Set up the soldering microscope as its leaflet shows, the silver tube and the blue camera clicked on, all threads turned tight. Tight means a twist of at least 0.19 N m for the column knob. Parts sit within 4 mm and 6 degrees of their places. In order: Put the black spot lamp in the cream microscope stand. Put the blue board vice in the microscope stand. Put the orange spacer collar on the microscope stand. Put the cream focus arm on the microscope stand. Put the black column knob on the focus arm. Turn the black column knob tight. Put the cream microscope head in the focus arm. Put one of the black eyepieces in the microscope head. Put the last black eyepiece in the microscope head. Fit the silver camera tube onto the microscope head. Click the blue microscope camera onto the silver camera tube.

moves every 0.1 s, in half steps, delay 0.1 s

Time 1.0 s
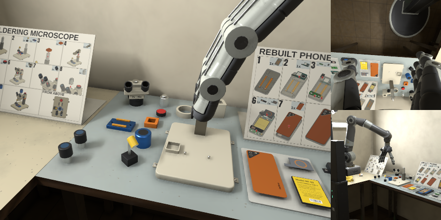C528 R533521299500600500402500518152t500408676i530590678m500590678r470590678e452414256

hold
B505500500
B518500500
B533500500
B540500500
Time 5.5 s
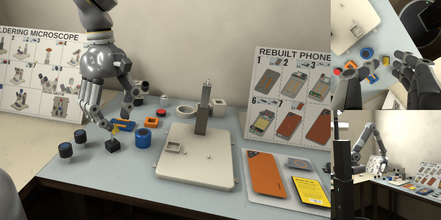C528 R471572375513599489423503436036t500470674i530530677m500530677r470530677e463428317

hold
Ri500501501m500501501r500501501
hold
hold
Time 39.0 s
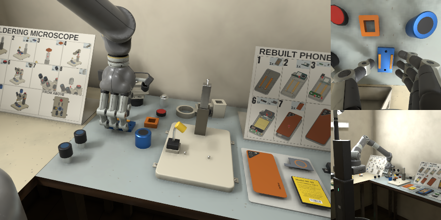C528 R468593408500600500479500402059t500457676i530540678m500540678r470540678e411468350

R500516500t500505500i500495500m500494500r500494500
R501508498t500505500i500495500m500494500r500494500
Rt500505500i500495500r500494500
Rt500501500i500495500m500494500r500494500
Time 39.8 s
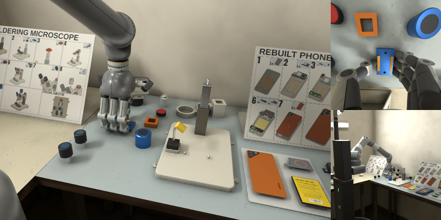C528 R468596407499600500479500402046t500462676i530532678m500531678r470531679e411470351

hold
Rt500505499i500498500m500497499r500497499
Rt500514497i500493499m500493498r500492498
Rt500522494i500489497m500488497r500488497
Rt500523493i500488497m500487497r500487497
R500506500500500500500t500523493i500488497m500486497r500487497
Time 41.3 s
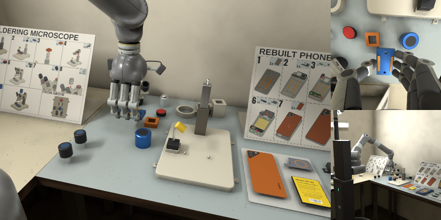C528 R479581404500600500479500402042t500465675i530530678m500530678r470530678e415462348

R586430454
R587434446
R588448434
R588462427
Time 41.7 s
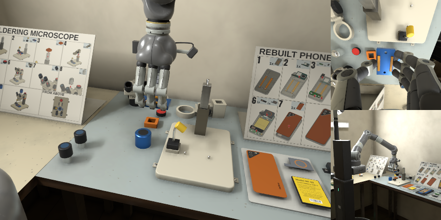C528 R498566393500600500479500402042t500465675i530530678m500530678r470530678e425451344

R589480425
R592498424
R590516423
R584534429
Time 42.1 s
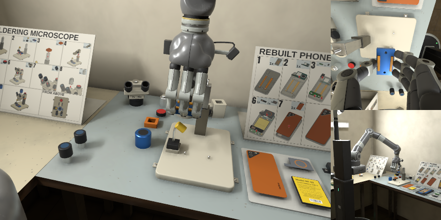C528 R518563376499600500479500402042t500465675i530530678m500530678r470530678e438446342

R560564444
R533586462
R503586488498500499500
R483572508
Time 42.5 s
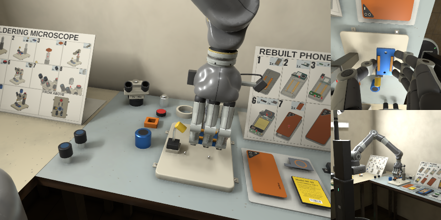C528 R530578365499600499479499402042t500465675i530530678m500530678r470530678e451451345

R476552515
R481532511
R489514505
hold
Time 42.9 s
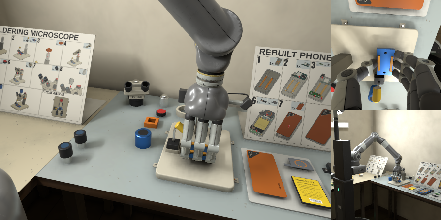C528 R526588368499600499479499402042t500465675i530530678m500530678r470530678e451458350

R499498502
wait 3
R500500500
R500502500
R502504501503500499500
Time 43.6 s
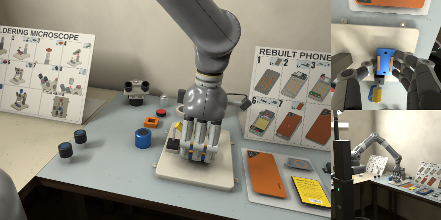C528 R525589368500600499479499402042t500465675i530530678m500530678r470530678e451458350

hold
R500504500
R498508499
R500510500
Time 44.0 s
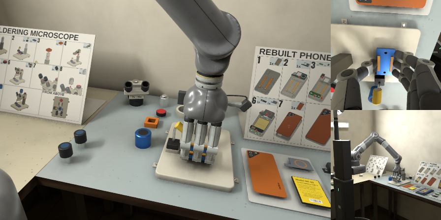C528 R526590368500600500479500402042t500465675i530530678m500530678r470530678e451458350

R500510500
R500506500
hold
R500500500
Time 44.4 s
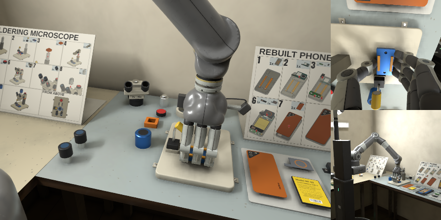C528 R526591368500600500479500402042t500465675i530530678m500530678r470530678e452459351

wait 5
R499498502t500511497i500494498m500493498r500493498
Rt500501500i500499500m500499500r500499500
Rt500498500i500502500m500501500r500501500
R500498500500500500500t500498500i500503500m500503500r500503500
Rt500497500i500504500m500504500r500504500
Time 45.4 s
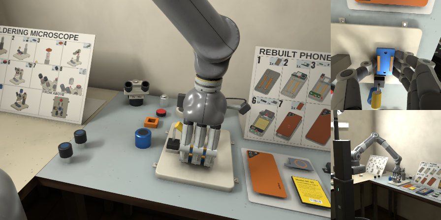C528 R526591368500600500479500402045t500463676i530531678m500531678r470531678e452459351

Rt500492500i500509500m500510500r500510500
Rt500491500i500510500m500511500r500511500
Rt500494500
hold
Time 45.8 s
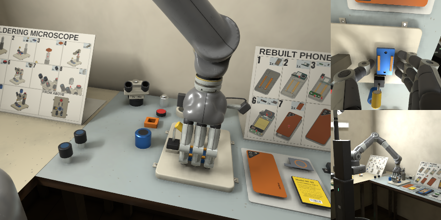C528 R526591368500600500479500402062t500456676i530540678m500541678r470541678e452459351

Rt500501500i500500501m500499500r500499500
R495480504t500503500i500498500m500497500r500497500
R483456510t500502500i500499500m500499500r500499500
R452456521498498499500t500501500
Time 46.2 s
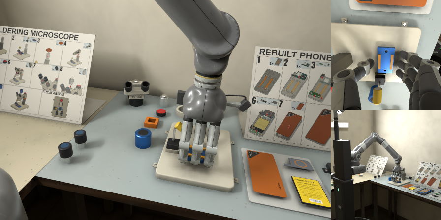C528 R525588369500600500479500402062t500456676i530541678m500541678r470541678e451458350

R420472533497498501500
R398484540497498501500
R390490542497496501500
R404496563496496502500
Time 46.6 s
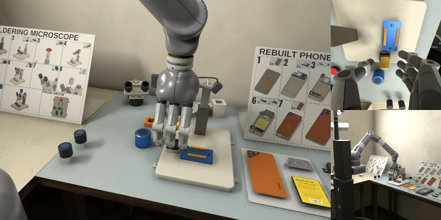C528 R506582376500600499481499402062t500456676i530541678m500542678r470542678e437452347

R430500593496496502500
R454502611497496501500
R466500615497496501500
R478496604
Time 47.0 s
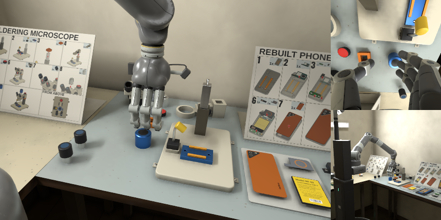C528 R492582397500600496484496401062t500456676i530542678m500542678r470542678e425458349

R490492587502498501500
R499502555
R502516526
R503516509
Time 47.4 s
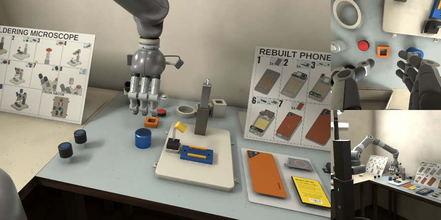C528 R490581412500600495485495401062t500456676i530542678m500542678r470542678e427467354

hold
R500500500
hold
hold
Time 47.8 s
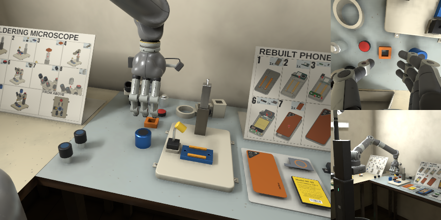C528 R490583414499600496485496401062t500456676i530542678m500542678r470542678e427469355

hold
R501516498
R499534497
R498542499
R501540498
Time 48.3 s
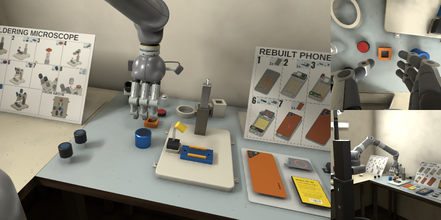C528 R490587413499600496485496401062t500456676i530542678m500542678r470542678e428470356

R501532498
R500526500
R500516500
R500506500
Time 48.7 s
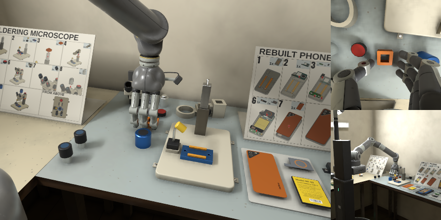C528 R490595413499600496485496401062t500456676i530542678m500542678r470542678e428475358

hold
hold
R500500500t500508500i500492500m500491500r500491500
R500502500t500512500i500488500m500488500r500488500
Rt500512500i500488500m500487500r500487500
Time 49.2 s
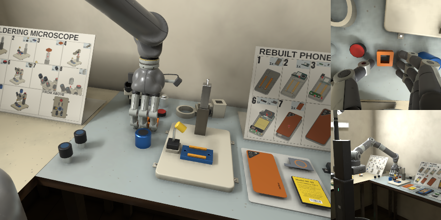C528 R490595413499600496485496401062t500456676i530541678m500542678r470542678e428475358

Rt500512500i500489500m500489500r500489500
Rt500504499i500498499m500497499r500498499
Rt500508498i500498499m500496498r500498499
Rt500513496i500495498m500493497r500497498
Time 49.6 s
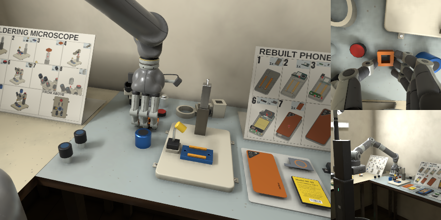C528 R490595413499600497485497401040t500467676i530529678m500530679r470527678e428475358

Rt500513496m500492498r500495499
Rt500514496i500492498m500489498r500494499
Ri500491498
R501496498m500488497
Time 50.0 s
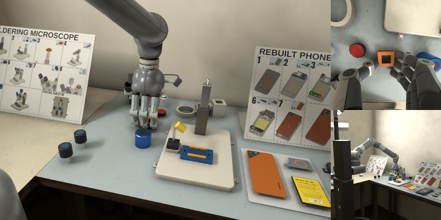C528 R490596413499600496485496401039t500469675i530530678m500531678r470523677e428475358

R503476499
R508450498
R518426495
R530414491
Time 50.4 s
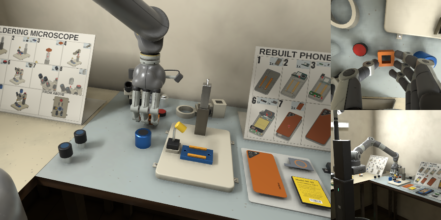C528 R491590413499600497485497401039t500469675i530530678m500531678r470521676e428472357

R544406489
R555404486499502502500
R564406483497504501500
R567410480498506499500
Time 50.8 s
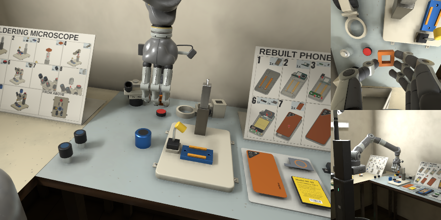C528 R500570411499600497484497401039t500469675i530530678m500531678r470521676e433461352

R564410473500506500500
R562414465499504502500
R571424463500504500500
R574444465500504500500
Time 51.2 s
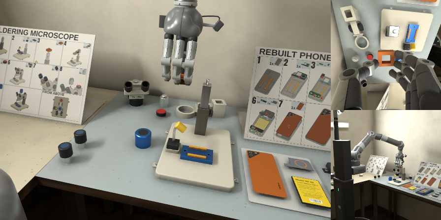C528 R514550404499600496481496402039t500469675i530530678m500531678r470521676e441453348

R563484475
R547522484
R526536493
R508530498
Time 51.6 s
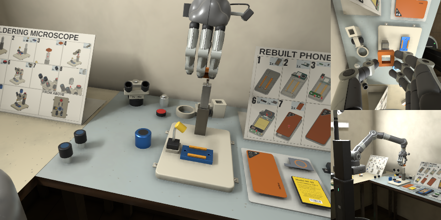C528 R528545399499600496479496402039t500469675i530530678m500531678r470521676e450453347

R500516500
hold
hold
hold
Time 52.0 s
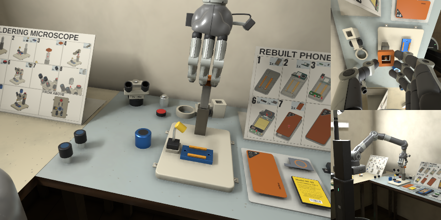C528 R529549398499600496479496402039t500469675i530530678m500531678r470521676e451454348

R499500502498504499500
R498502503498508499500
R498504503497508501500
R499506502
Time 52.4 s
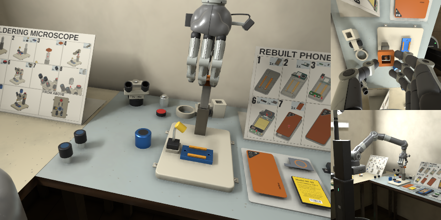C528 R529550399499600495475495403039t500469675i530530678m500531678r470521676e450455349

R500508500
R498510499
R498510499
R500510500
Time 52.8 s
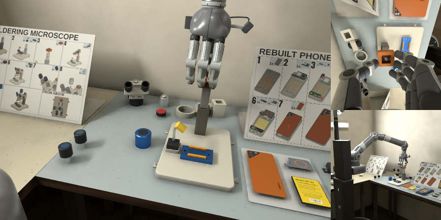C528 R529552399499600495474494404039t500469675i530530678m500531678r470521676e450456349

hold
hold
hold
R500514500
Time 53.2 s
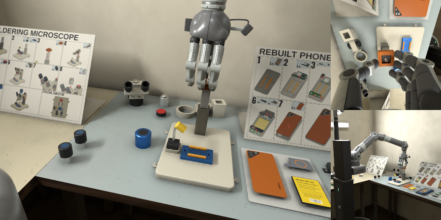C528 R529553399499600495474494404039t500469675i530530678m500531678r470521676e450457350

R500530500
R500542500
R500544500
R498544499
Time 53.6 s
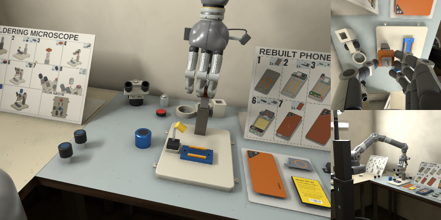C528 R529560399499600495474494404039t500469675i530530678m500531678r470521676e451459351

R498540499
R500530500
R500520500
R500510500
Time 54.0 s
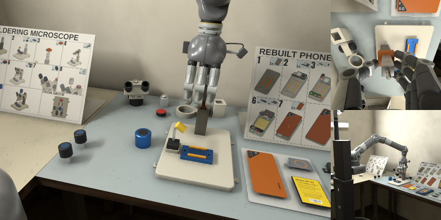C528 R529567399499600494474494404039t500469675i530530678m500531678r470521676e451463353

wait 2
Rt500506499i500496499m500494499
R500498500t500501500i500499500m500499500
Rt500499500i500502500m500502500r500502500
Rt500497500i500503500m500503500r500503500
Rt500496500i500504500m500504500r500505500
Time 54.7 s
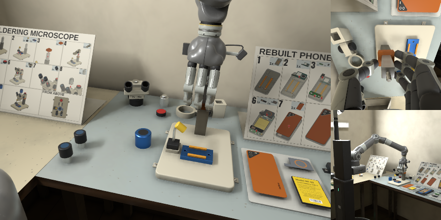C528 R529568399499600495474495404041t500468676i530531678m500532679r470521676e451464354

Rt500492500i500507500m500507500r500513501
Rt500491500i500508500m500507499r500517501
Rt500492500r500514501
Ri500504500
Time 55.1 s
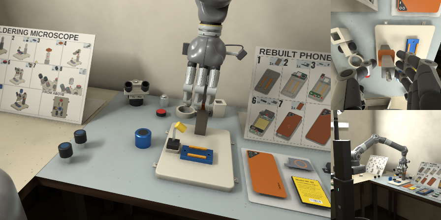C528 R529568399499600495474495404054t500461676i530538678m500539679r470533677e451464354

R500496500t500497500m500502500r500504501
R499476502t500490500i500510500m500509500r500511500
R497452505r500510500
R495426514500498500500
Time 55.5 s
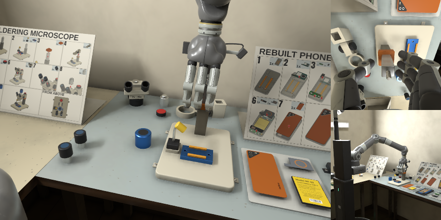C528 R529566399499600495474494404065t500455676i530543678m500543678r470542678e451463353

R498412525500496500500
R516414544502492494500
R535430562502488489500
R538470583503484485500
